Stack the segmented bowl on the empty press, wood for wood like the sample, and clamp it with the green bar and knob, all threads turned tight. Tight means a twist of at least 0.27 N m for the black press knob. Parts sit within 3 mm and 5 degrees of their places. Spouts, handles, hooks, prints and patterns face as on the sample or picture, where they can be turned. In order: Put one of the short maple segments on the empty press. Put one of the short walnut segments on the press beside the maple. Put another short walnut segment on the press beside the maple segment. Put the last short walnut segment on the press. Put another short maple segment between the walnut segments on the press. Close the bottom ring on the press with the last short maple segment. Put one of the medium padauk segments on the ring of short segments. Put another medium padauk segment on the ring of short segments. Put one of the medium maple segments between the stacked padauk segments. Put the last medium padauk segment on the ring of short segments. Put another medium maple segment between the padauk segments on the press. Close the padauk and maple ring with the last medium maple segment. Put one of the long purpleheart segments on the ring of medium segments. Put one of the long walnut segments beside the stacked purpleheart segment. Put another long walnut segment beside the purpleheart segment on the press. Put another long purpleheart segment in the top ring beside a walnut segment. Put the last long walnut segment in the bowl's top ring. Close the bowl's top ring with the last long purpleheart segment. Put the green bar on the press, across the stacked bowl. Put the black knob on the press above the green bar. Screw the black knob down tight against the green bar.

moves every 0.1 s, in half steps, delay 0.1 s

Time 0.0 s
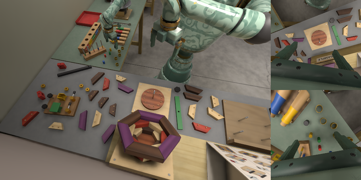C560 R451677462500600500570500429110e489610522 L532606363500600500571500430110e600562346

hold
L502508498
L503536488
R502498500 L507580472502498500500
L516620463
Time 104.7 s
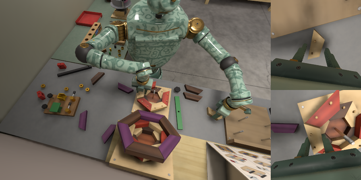C560 R509674349501600500597499476036e440610368 L624690321500600500435500424055e644652388

R500508502 L498512500500500500460
R500510502 L498504500500500500460
R500512500 L500500502500500500460
R500516500 L500500502500500500490
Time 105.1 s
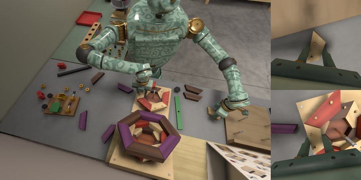C560 R509676349501600500597499476036e440611368 L624693321500600500435500424037e643653389

R500520500 L500500500500500500490
R500522502 L500498498500500500490
R500524502
R500526502
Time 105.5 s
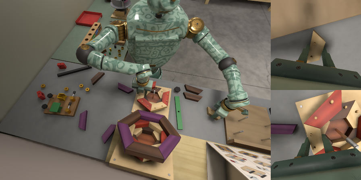C560 R509677349501600500597499476036e440612368 L624693321500600500435500424036e643654389

R500526502 L500500500
hold
hold
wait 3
L502500496
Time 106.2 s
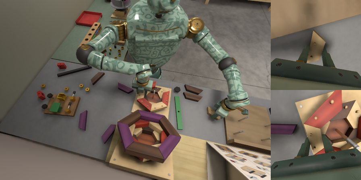C560 R509677349501600500597499476036e440612368 L624693322500600500435500424036e643654389

hold
L500502496
hold
L500500498
R500526502502500502513 L500498498
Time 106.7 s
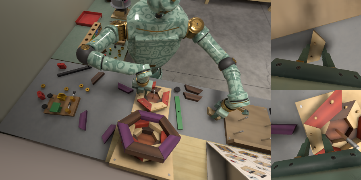C560 R509677349501600500597499476036e440612368 L624693321500600500435500424036e643654388

R500514502 L500488498
R500498500 L498472500
R500478500 L488444509
R498484502 L473424517
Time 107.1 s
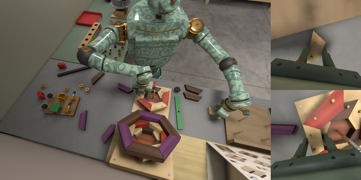C560 R510678349500600501597500476049e441612367 L624691321500600500435500424036e644652388

R498480502 L453422524
R492470500 L435430529502502500500
R462462502498496500500 L424438539
R424462505498494500506 L416446542502502502500
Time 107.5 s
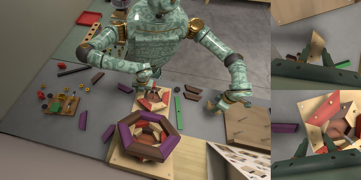C560 R509673349500600500597500476049e440609368 L615675325501600500435500424036e645642386

R392472495500490500500 L410456544
R377488482502488500500 L408462544
R371498472502488502500 L406468546500502500500e473472475
R372502464500488502500 L406470546
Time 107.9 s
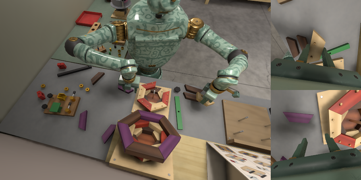C560 R488667348501600500598499483055e423610379 L596665334500600500434500425036e643633383

R374504458500488502500 L404474546502502500500
R374506452500488502500 L404478546502502502500
R376508446500488502500 L404482546
R381512442500488502500 L404486548
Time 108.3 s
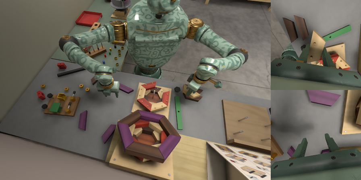C560 R461668339501600500600499492055e410616391 L576660343501600500433500426036e635626377

R383514437500488502500 L404494548502502500500e437484469
R387516433500488502500 L408502546e431496469
R399520431498488502500 L414512542500502502500e433504473
R413522432498488502500 L424522537
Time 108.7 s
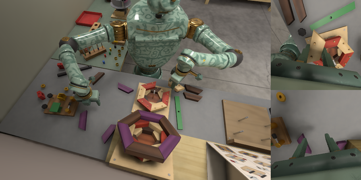C560 R436671326501600501600499501055e409620392 L555658353501600500432501426036e622622371

R433526441498490502500 L445534527
R452528450498492502500 L465540516
R472528465 L484536509
R487524479500498502500 L496526504500502500500
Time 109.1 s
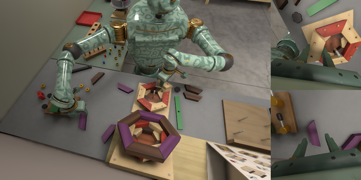C560 R421676313501600500600499508055e414624385 L543665359500600500432500427036e612626367

R496516490 L500516502
R498508496498498502500
L500502502
R500500502
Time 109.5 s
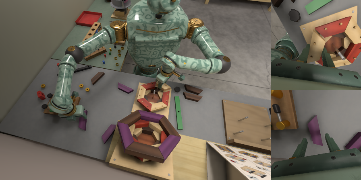C560 R419680310500600500600500509055e416626382 L542669359500600500431500427036e612629367

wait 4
L500498502
hold
L500498504
hold
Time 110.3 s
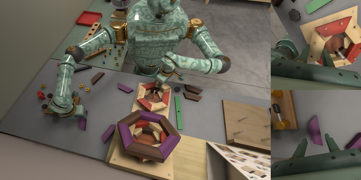C560 R419680310500600500600500510055e416626382 L542669359500600500431500427036e612629367

hold
hold
R500510500 L502512500500498502500
R500524500500502500500 L502524498
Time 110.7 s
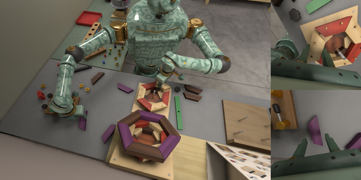C560 R419680310500600500600500510055e416626382 L542669359500600500431500427036e612629367

R500536502 L502528498
R498540502 L498522498
R498536502 L498516500
R500530502 L498512500
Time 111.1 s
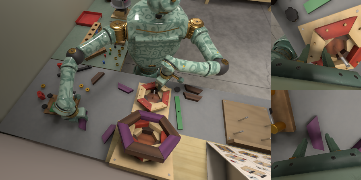C560 R418688310500600500600500509055e416629382 L542675359499600500432500427036e612634367

R502520502 L500508500
R500512500500500500460 L500506500
R500504500500500500460 L500510500
R500500500500500500460 L500514502
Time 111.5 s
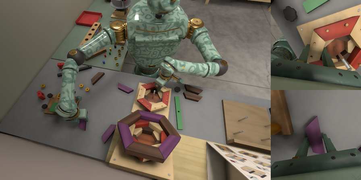C560 R418692310500600500600500509037e416631382 L542677359499600500432499427036e612635367

R500500500500500500490 L500518502
R500500500500500500490 L500522502e500526502
R500500500500500500490 L500526500
L500528500
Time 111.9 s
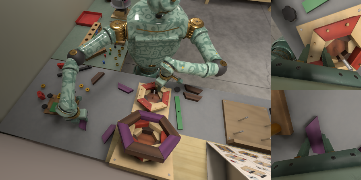C560 R419692310500600500600500509036e417632382 L542678359499600499432499427036e612637367

L500528500
L500528500
hold
L500530500
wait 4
R500500496 L500530500502500500500
R500500494
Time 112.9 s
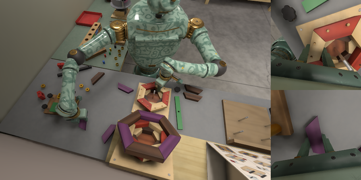C560 R418692310500600500600500509036e417632382 L542678359499600499432499427036e612638367

hold
hold
hold
R500486498 L500516500502500500513
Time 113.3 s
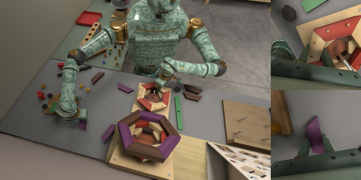C560 R418692310500600500600500509036e417632381 L542678359499600499432498427036e612638367

R504466498500502500500 L500502500
R516432501500504500500 L500492500
R532406507500508500500e500454504 L502486504
R559402513500514500500e504444498 L502484504
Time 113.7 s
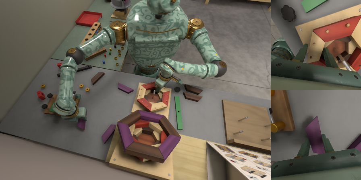C560 R421682310500600500600500507036e416629382 L542678358499600500432499427049e612637367

R585414514500518500500 L502476504
R603430515502522500500 L511464515500498500500
R615440517502524500500 L525458527500494500500
R621450520500522500500 L546468538500492500500
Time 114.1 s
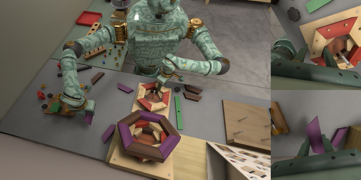C560 R439665313500600500600500492036e418618382 L543672361499600499433499426049e613633367

R625460520500522498500 L566482543500488498500e565482523
R627468520502522498500 L578494540502486498500
R627472520502522500500 L583500532502486498500
R629476520500522500500 L585504524502486500500
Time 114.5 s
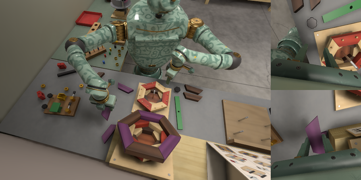C560 R466656316499600500597501476036e426609377 L557669369499600499440499420049e626628372

R627480522500522498500 L587506518500486500500
R627482522500522498500 L588508510500486498500
R627486520500522500500 L588510504502486498500e569518561
R627490520500522500500 L586514496502488498500e567522565
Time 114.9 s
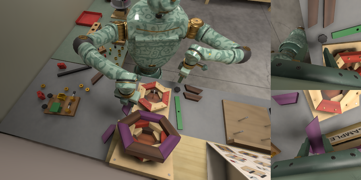C560 R494652321500600500592501460036e440602371 L576670372499600499448499414049e644628384

R627492520500522498500 L585516488500488500500
R627498522498522498500 L575518481500488498500
R623506522498522498500 L565524479500488498500
R615514517500522500500 L549528478500490498500
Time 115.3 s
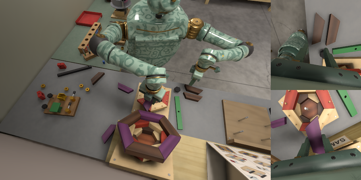C560 R522651325499600500584501445036e460597367 L593674369500600500456500410049e657632398

R603522515500520500500 L535528480500494500500
R581534514498516498500 L519524485498496500500
R554542510498512498500 L506518492
R528540505500508498500 L500510498
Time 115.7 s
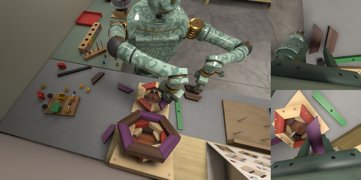C560 R542657328499600500575500434036e480598365 L600680365500600500461500408049e660636403

R512532501500504498500 L500504500
R504518500
R500508502
hold
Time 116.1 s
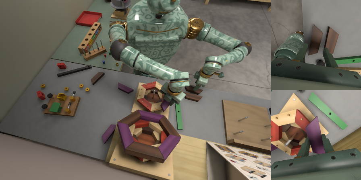C560 R545663328500600500573500432036e483601364 L600681365500600500461500408049e660637404

hold
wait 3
R500498504
hold
hold
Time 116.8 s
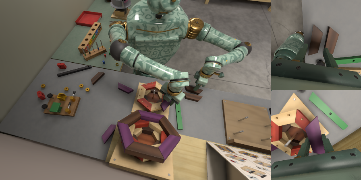C560 R545663328500600500573500432036e483602364 L600681365500600500461500408049e660637404

hold
R500508502 L500512502500498500500
R498518502500502500500 L502526502
R498522502 L502536502502498500500
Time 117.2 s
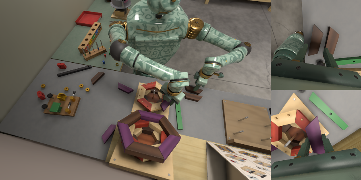C560 R545664328500600500573500432036e482602364 L600683365500600500461500408049e660637404

R498518502 L502540502
R496514504 L500538502
R496512504 L500532502
R498510502 L500522502
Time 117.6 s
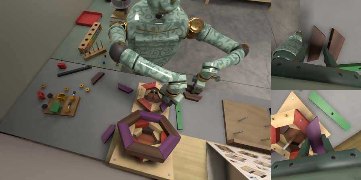C560 R544668329500600500573500431036e482604363 L601691365500600501462501408049e660642405

R500508502 L500512502498500500460
R500508502 L500504502498500500460
R498512504 L500500500500500500460
R498518504 L500500500500500500490
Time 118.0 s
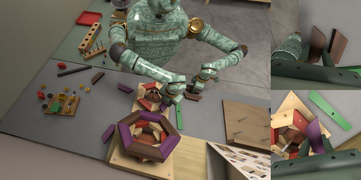C560 R544670329500600500572500431036e481604363 L601693366500600500462500408036e660643406

R496522504 L500500500500500500490
R496524504 L500500500500500500490
R496524506
R496526506
